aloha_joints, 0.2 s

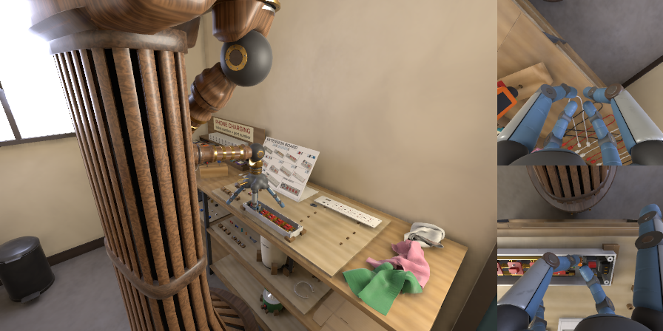R joints 74 -53 -59 115 -44 -84 -56, 403 -26 58, -2 0 -100, 84 55 -1, 11, tips 0 -14 179, 135 0 167, -2 16 178, -137 0 166. L joints 89 79 -117 94 76 -64 0, 495 653 130, 0 0 -100, -98 18 0, 24, tips 0 22 179, 21 0 179, 0 -21 179, -22 0 179. Torso joints 510. Camera -393 -626 677, 72 58 -37, 63 -78 0
[1.551, 1.385, -2.050, 1.634, 1.326, -1.115, 0.008, 0.12, 0.000, 0.022, 0.179, 0.021, 0.000, 0.179, 0.000, -0.021, 0.179, -0.022, 0.000, 0.179, 1.293, -0.926, -1.027, 2.006, -0.763, -1.463, -0.974, 0.05, 0.000, -0.014, 0.179, 0.135, 0.000, 0.167, -0.002, 0.016, 0.178, -0.137, 0.000, 0.166, 0.510]

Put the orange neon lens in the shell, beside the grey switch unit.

[1.551, 1.385, -2.051, 1.634, 1.326, -1.115, 0.008, 0.12, 0.000, 0.022, 0.179, 0.021, 0.000, 0.178, 0.000, -0.022, 0.179, -0.022, 0.000, 0.179, 1.291, -0.928, -1.028, 2.013, -0.764, -1.468, -0.976, 0.08, 0.000, -0.017, 0.179, 0.134, 0.000, 0.167, -0.001, 0.018, 0.179, -0.138, 0.000, 0.165, 0.510]
